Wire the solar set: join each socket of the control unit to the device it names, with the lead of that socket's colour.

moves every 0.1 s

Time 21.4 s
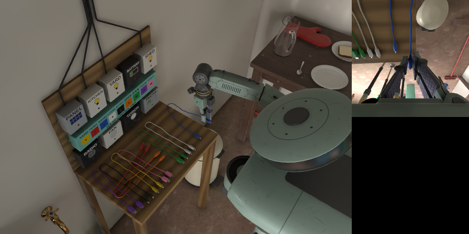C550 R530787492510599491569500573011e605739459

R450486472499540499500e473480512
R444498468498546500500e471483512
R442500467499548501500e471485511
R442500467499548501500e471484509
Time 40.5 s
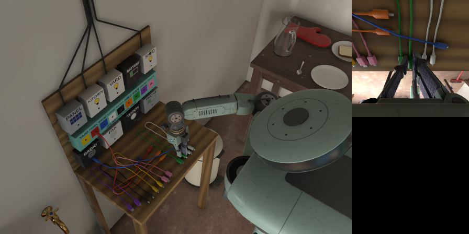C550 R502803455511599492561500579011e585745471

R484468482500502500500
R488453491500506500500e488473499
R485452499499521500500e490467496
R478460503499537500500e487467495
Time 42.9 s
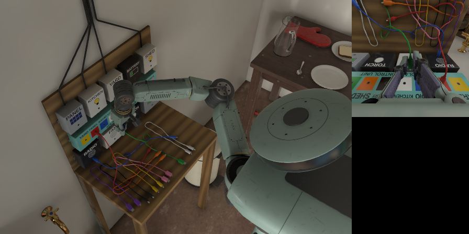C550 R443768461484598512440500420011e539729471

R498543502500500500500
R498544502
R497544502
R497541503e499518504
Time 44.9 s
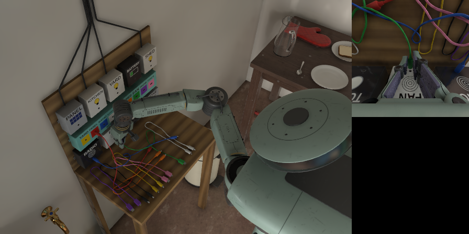C550 R438798465484598512439500420011e536742474

R496500503
R496500503
R496499504
R495499504500500500500
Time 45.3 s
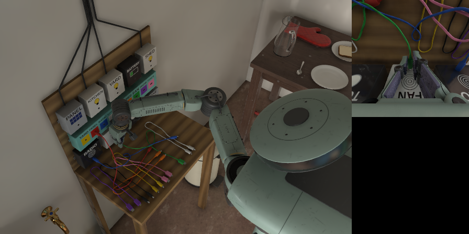C550 R436798466485598512439500420011e534743473

R494499505
R493499505
R492499506
R492499506
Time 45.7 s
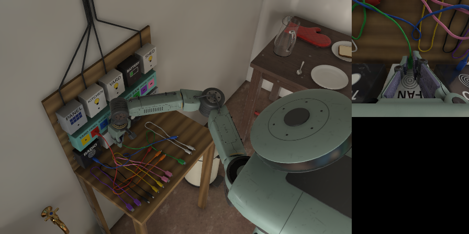C550 R436798466487599511440500420011e533743473

R492499506
hold
hold
R498499502500500501511
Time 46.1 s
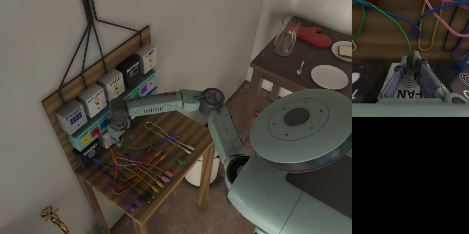C550 R435798467485598512439500421011e533743473

R500498500500500500500
R503490498e502491499
R506479496499501499500e503486498
R510464498500506500500e506480497
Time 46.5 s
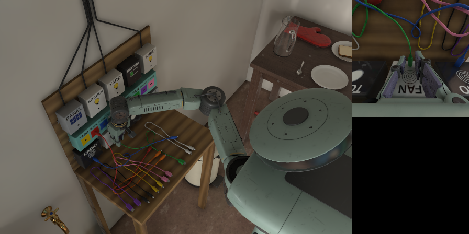C550 R436794466485598512439500421023e534740473

R512452500500511500500e506474495
R514443503499515499500e506469493
R516439504499518499500e506467491
R519440505499521499500e507467489
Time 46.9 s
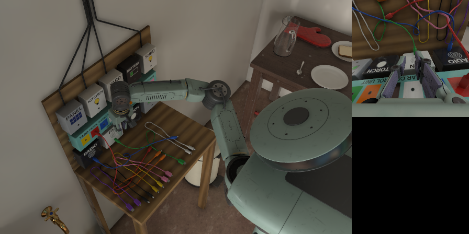C550 R441772467488598514425500434023e537728470

R523443505500526500500e510466488
R530462507499534500500e515473491
R536481510499542499500e521480494
R540497511498547499500e525485495
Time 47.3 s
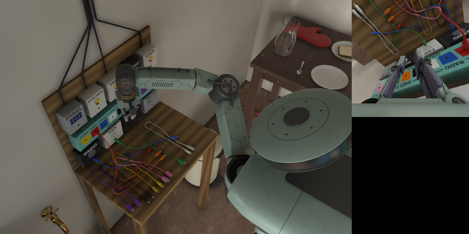C550 R453755470496598517403500475023e543717466

R540503511499547500500e526490497
R541506510499547500500e525503503
R540509510499546500500e525507505
R540514511498547500500e528503502
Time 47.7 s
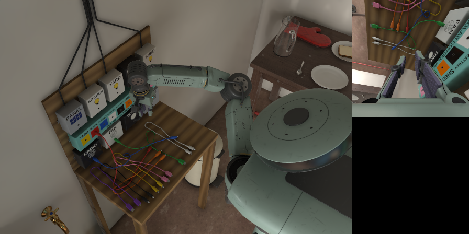C550 R470757474506599515408500540023e554716467

R541516510499547500500e531497497
R541517510499547500500e533497495
R538520509499545501500e532499495
R530532508499537501500
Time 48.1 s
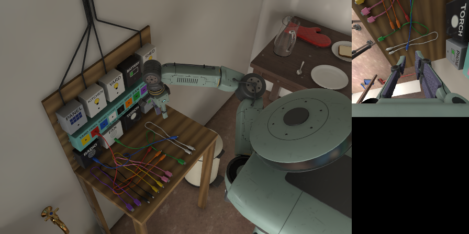C550 R484763478512599508445500583023e567716465

R522544506500527500500
R511550503500514500500
R504550501e506519507
R501550500e502520508
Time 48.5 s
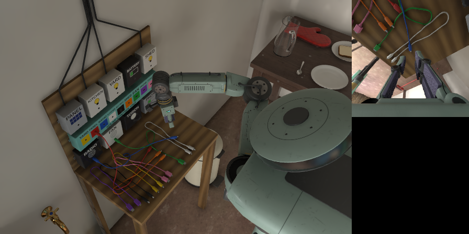C550 R492783480514599503475500597023e573722468

R500547500e499519508
R499540500
R499527500
R500514500
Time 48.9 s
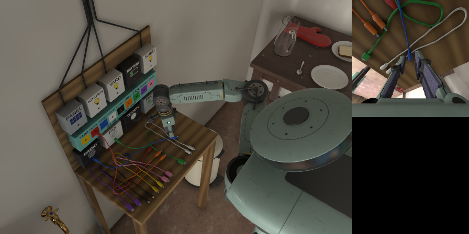C550 R492800480514599503475500597023e573730471

R500504500
hold
hold
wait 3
R502502500499497506500
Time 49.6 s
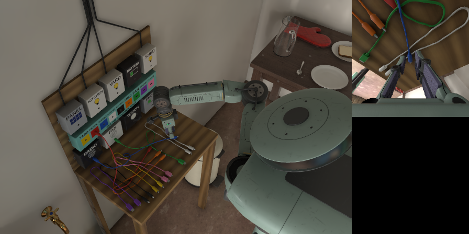C550 R492801480513599504475500597023e573730471

R503505500498494512500
R504509500497493515500
R503511500497493514500
R502513500498495509500
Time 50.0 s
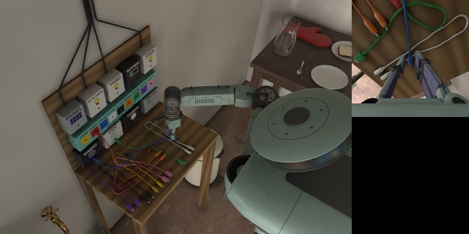C550 R493804480495600500467498594023e586738469

R501513500499498504500
R500509499
hold
hold
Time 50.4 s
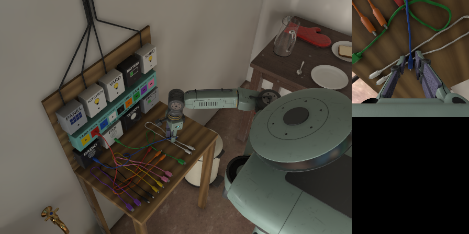C550 R493807480492600499465498594023e588741469

hold
R500500500500500500477
hold
hold
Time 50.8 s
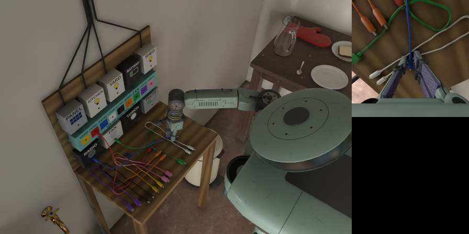C550 R493807480492600499465498594013e588741469

hold
hold
hold
hold
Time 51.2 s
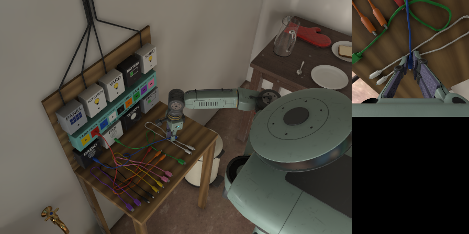C550 R493807480492600499465498594012e588741469

hold
hold
hold
R500489501e499491498
R500476500e499486497
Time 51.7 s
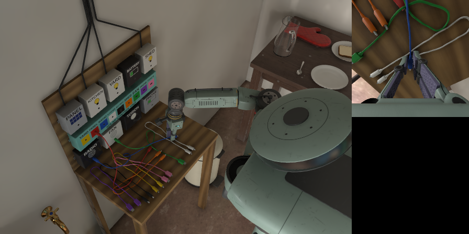C550 R493805480492600499465498594011e588740469

R500459500e499479495
R500448500e498476494
R500441500e497473493
R498437499500498499500e493472493
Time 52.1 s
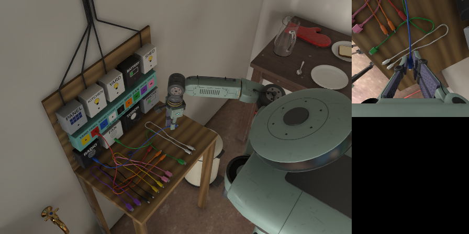C550 R493783480491600500465497594011e588731466

R490443494500489498500e482476498
R478449489501477497500e469480503
R467462484502464495500e456486508
R460474481504455495500e448492510
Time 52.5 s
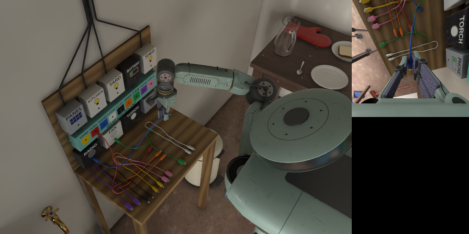C550 R484764475497600499433498574011e577722467

R456482479505451495500e447496509
R457483479505451496500e449496505
R456485478506450497500e451498502
R456488479507451499500e455500500
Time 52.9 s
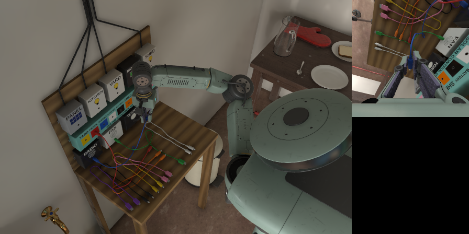C550 R469758467500600505403499523011e555721469

R456492479507451500500e458502499
R456494479507450501500e462504498
R456496479506450502500e465507498
R457499481506453503500e469509498
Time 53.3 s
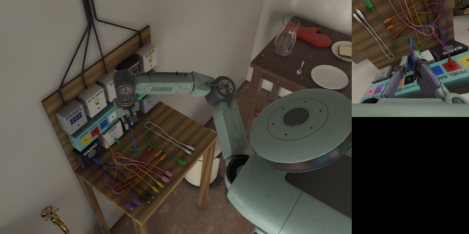C550 R449755458492599512415500448011e539722468

R459508485505458503500e473513500
R464518492504468503500e479516501
R473520501502481502500
R482517508
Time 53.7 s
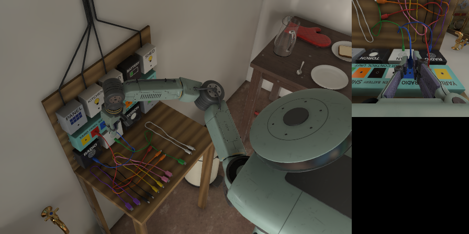C550 R436761455485598512440501420011e529728468

R491509507
hold
hold
hold
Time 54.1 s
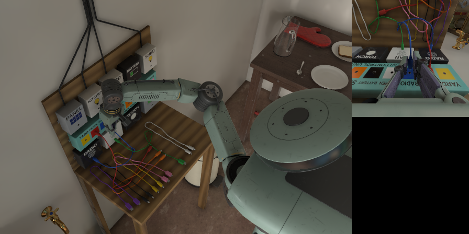C550 R434763457484598512441500419011e528729468

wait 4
R499500501
R497500503
R496500504
R496500504
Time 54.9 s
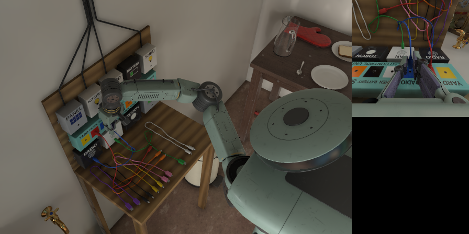C550 R433763458484598512441500420011e527729468

R496500503
R496500503
R495500503
R496499503
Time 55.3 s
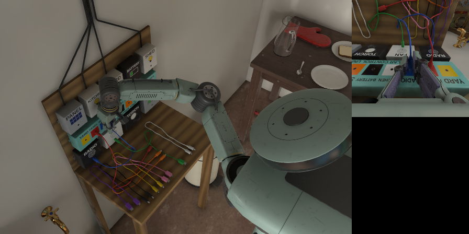C550 R431763459484598512441500420011e526729467

R495499504
R494499505
R494498505
R493499506
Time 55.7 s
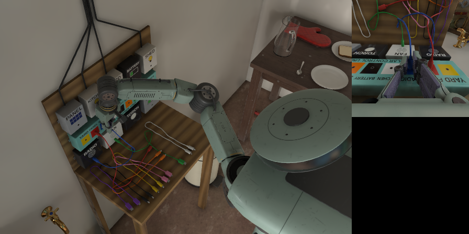C550 R430763460485598511441500419011e524730467

R494499505
hold
hold
R498499502500500500511
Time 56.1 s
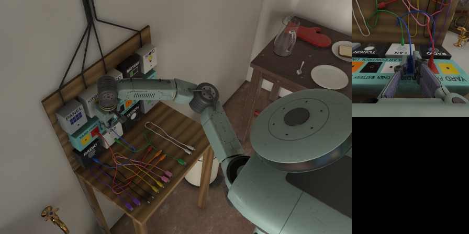C550 R430763460485598512441500419011e524730467

R501499500
R504491496500498499500e502492498
R509482492500493499500
R517480486500478499500
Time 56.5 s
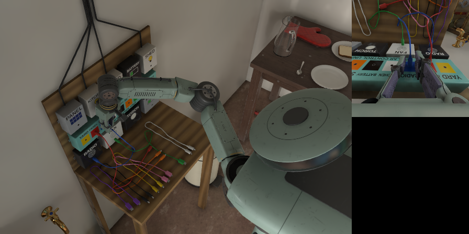C550 R431759459484598512444501417023e525727466

R524488482499463499500
R527495479499455499500e521513511
R527499478500452499500e520514510
R526503478500451499500e520506507
